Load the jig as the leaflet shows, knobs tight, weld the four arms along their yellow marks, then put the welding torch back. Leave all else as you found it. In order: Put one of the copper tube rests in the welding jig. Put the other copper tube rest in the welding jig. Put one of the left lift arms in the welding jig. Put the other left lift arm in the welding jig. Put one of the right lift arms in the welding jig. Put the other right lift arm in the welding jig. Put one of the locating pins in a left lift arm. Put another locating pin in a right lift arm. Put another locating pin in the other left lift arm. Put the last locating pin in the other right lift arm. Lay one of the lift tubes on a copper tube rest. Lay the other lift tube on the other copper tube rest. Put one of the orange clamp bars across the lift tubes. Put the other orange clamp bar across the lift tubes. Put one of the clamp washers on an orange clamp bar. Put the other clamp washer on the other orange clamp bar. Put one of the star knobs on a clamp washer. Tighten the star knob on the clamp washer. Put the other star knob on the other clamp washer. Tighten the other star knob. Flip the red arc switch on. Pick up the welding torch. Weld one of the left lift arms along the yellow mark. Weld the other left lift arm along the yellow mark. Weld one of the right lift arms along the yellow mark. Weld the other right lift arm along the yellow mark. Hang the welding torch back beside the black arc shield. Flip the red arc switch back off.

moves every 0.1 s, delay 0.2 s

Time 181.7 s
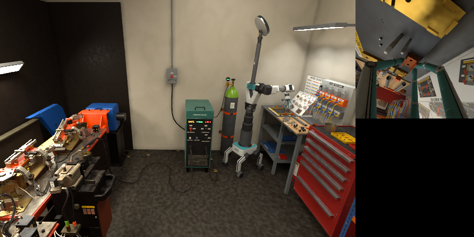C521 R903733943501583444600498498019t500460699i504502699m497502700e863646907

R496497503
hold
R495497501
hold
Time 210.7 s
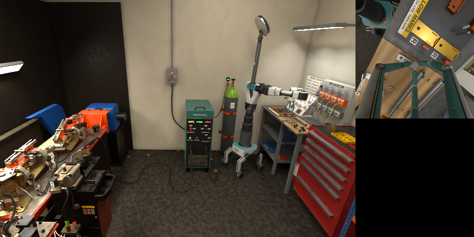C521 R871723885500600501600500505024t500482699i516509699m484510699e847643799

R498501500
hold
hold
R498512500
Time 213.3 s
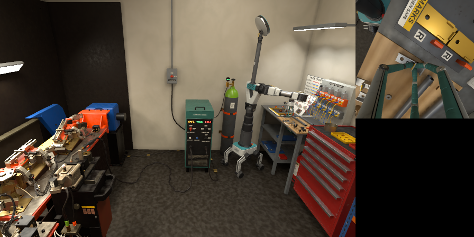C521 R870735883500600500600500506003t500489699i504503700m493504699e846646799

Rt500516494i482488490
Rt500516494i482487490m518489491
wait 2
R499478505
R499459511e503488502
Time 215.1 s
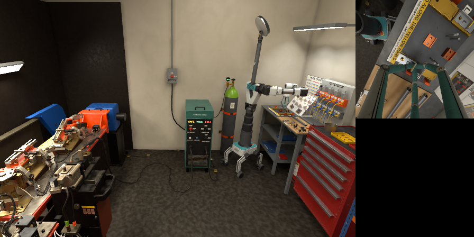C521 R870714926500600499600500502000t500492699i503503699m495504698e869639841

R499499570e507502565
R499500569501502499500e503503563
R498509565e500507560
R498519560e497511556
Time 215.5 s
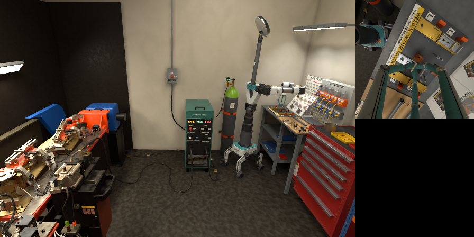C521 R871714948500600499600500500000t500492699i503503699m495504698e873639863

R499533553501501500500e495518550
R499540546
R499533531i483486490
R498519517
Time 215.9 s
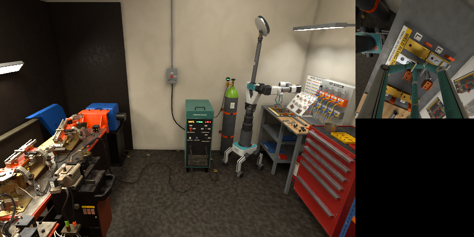C521 R871721967499600499600501499000t500492699i503503699m495504698e871643881

hold
R498500501
hold
R499499500
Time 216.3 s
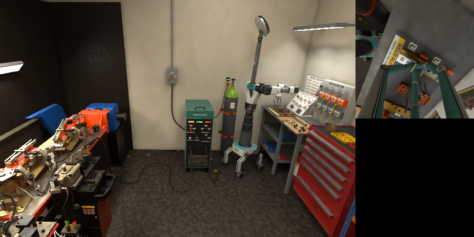C521 R871728973499600500600501499000t500492699i503503699m495504698e871646885

hold
hold
R499499500
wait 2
R499503501500500501500
R499508501499499502500
R499512502499499503500
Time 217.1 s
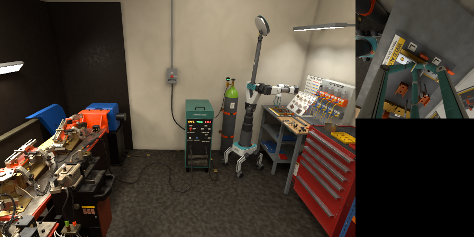C521 R871728973499600500600501499000t500492699i503503699m495504698e871646885

R499513501
R499510501
hold
Ri482488490
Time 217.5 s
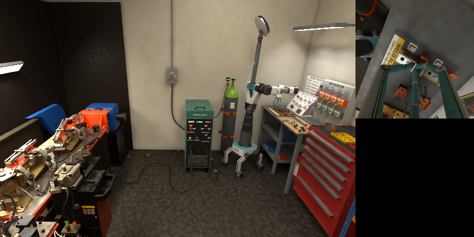C521 R871733973497600499600503499000t500492699i503503699m495503698e870649886

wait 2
Rt500508497i491494496m509494496
Rt500499500i500500501m501500500
Ri501500500m499500500
Rt500499500i501500500m499500500
Rt500499500i502501500m499501500
Rt500498500i503501500m498501500
Rt500496500i504502500m498501500
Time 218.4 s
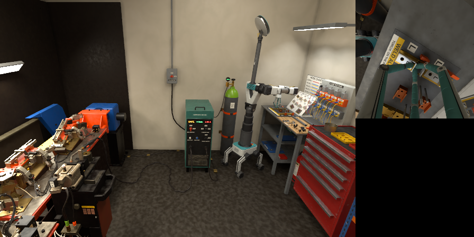C521 R871733973497600499600503499005t500489699i504505699m492505699e870649886

Rt500498500i505502500
Rt500500499
hold
Rt500501500
hold
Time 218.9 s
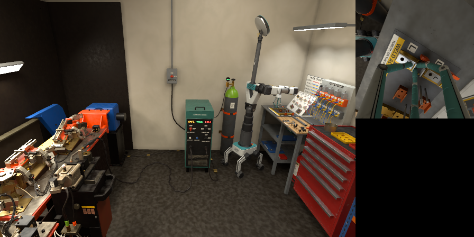C521 R871733974497600499600503499010t500487699i509507699m491506699e870649886

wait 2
R498482494t500498500i505502501m497501500
R497467485t500495501i509504501m494503501
R496466466i507503500
R494478447500500499500t500497500i502501500
R493492434m498501500
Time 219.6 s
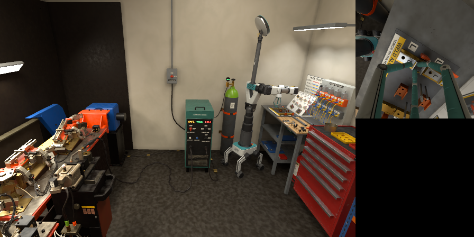C521 R870728971497600500600503499020t500484699i515509700m487508699e871645881

R493498429
R492499428
R492499428
R491499428499501500500e489498428
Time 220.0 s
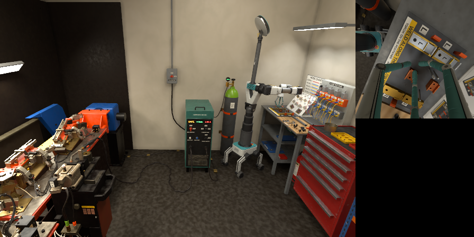C521 R869724951498600500600502500024t500482699i516510699m484509699e872644859

R491499428e485496429
R491499429
R492499429499500500500
R492499429
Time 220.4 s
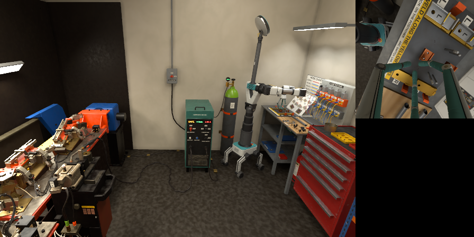C521 R867724931498600500600502499024t500482699i516510699m484509699e870644842

R492500428
R491500428499500500500
R492499428
R492499428
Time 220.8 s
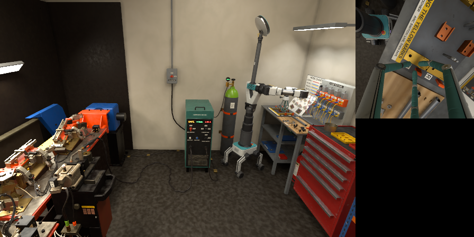C521 R865725905499600500600501499024t500482699i516510699m484509699e858643814

R492499428500500499500
R492499428
R492499429
R492499429
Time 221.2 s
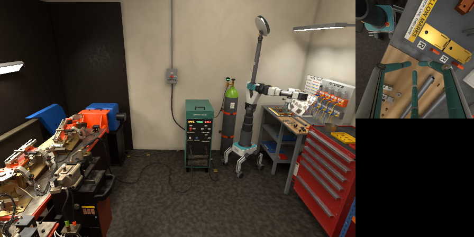C521 R863725882499600500600501499024t500482699i516510699m484509699e840643793

R492499429
R492499428e426499461
R492499428499501499500e425502467
R491499428
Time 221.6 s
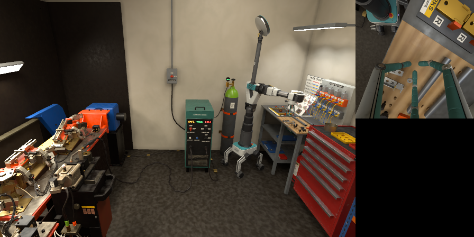C521 R861725862500600501600500499024t500482699i516510699m484509699e824643781

R492499432
R493500451499500500500
R496499473
R498499491
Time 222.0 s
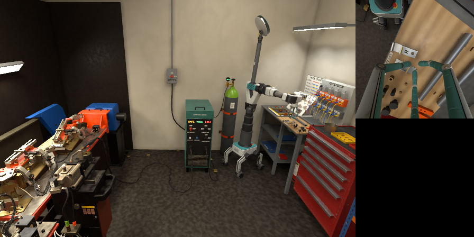C521 R858725836501600501600499498024t500482699i516510699m484509699e796643771

hold
hold
hold
R499512501
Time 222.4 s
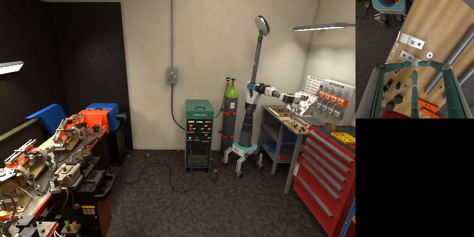C521 R858725831500600500600500498024t500482699i516510699m484509699e794643770

R499525501
R498531501
R499527501
R498516501
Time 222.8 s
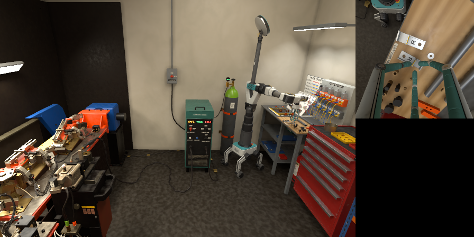C521 R858731831500600500600500498024t500482699i516510699m484509699e795642770

hold
R499502501
hold
hold
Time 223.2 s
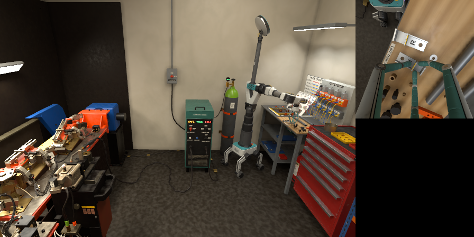C521 R857735831500600500600500498024t500482699i516510699m484509699e796642771

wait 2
Rt500502500i498498500m502498500
Rt500504500i496497500m504497500
Rt500504500i496497500m504498500
Rt500504500i496498500m504498500
Rt500504500i496498500m504498500
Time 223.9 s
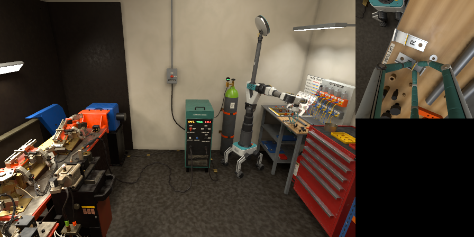C521 R858735831500600500600500498017t500485699i513507699m487507700e796642771

Rt500504500i496498500m504498500
Rt500504500i496498500m504498500
Rt500499500i496497500m504497500
Rt500499500i496497500m504497500
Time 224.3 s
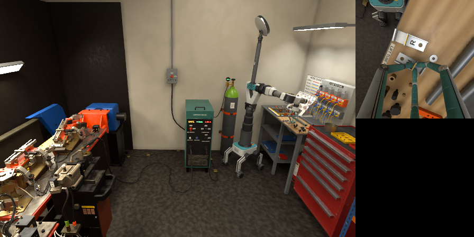C521 R858735831500600500600500498007t500490699i508505700m492505700e796642771

Ri500500499m505497500
Rt500508498i494496497m506496497
Rt500514495i485491493m514492492
Rt500518493i479488490m519488489
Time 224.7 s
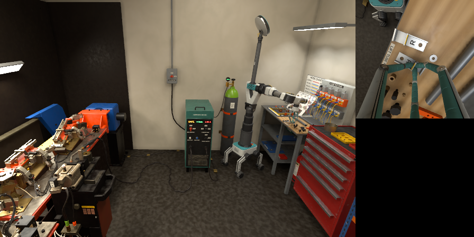C521 R858735831500600500600500498004t500488700i506504699m495503700e796642771

Rt500516494
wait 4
R499498501
hold
hold
R501477506e499504500
R504457513e504504501
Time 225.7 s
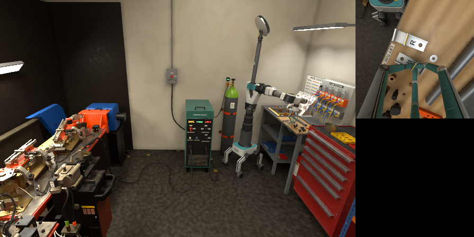C521 R858736831500600500600500498000t500491699i504503699m496503699e796642771

R510446526e519504505
R515451538
R522467551
R526482560
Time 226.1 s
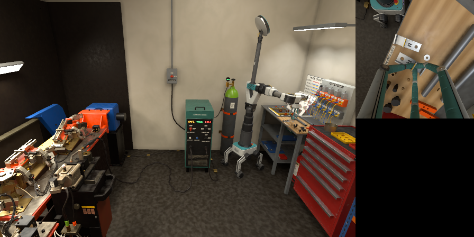C521 R860724836501600500600499498000t500491699i504503699m496503699e797643771

R528492566
R529497569
R529498569
R529498569
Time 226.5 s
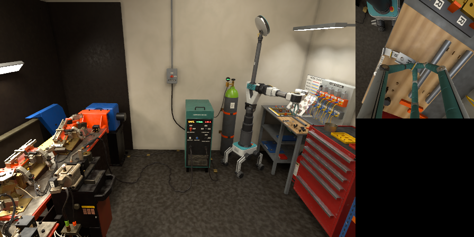C521 R868718854500600499600500498000t500491699i504503699m496503699e818642778

R528498568
R528498569e555498553
R529498569e550496554
R529499568
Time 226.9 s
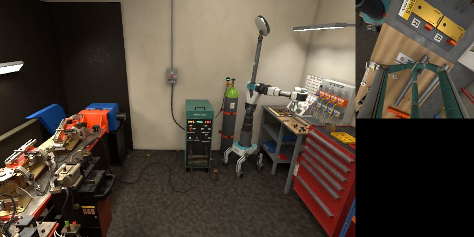C521 R879718879500600499600500498000t500491699i504503699m496503699e845642798

R528501567
R527506564
R524520558
R520531550
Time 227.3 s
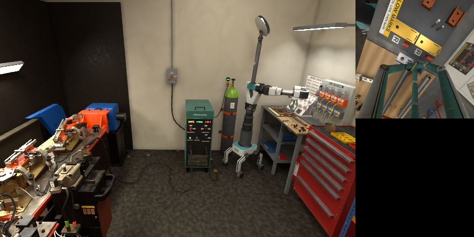C521 R889719900500600499600500498000t500491699i504503699m496503699e860641817

R513529534
hold
hold
hold
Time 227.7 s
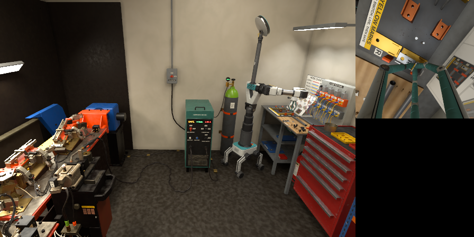C521 R895728913500600499600500498000t500491699i504503699m496503699e866645830

hold
hold
R500503499501500502500
R501508499502500504500
R501513499502501505500
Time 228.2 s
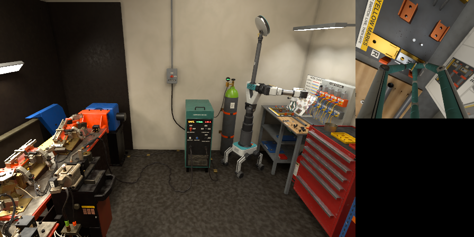C521 R895728913500600500600500498000t500491699i504503699m496503699e866645830

R500514500
R499510500501500501500
hold
Rt500516494
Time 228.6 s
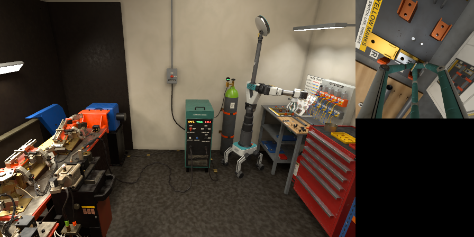C521 R895732913496600502600504498000t500491699i504503699m496503699e866647830

hold
hold
Rt500512495i486491493m514491493
Rt500504499i495497498m505497498
